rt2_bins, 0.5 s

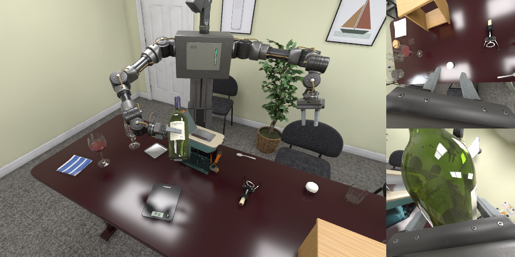R 620 -120 1127, 7 99 -13, 63 5 78, 98. L 582 530 1187, 44 8 -90, -67 -63 -39, 46. Base. Camera 1415 -41 1722, -82 -1 -57, -2 100 2

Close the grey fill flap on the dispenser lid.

0 128 128 128 128 128 128 50 128 128 128 128 128 128 148 97 133 67
